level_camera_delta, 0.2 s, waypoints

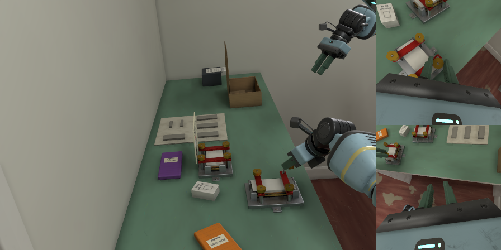R 442 438 1285, -62 76 -19, -30 0 95, 26. L 243 590 905, -39 74 55, 82 0 57, 26. Base. Camera 1506, -5 43 90, 99 11 0

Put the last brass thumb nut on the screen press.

R500500500 L489505513500500500494 B500500500
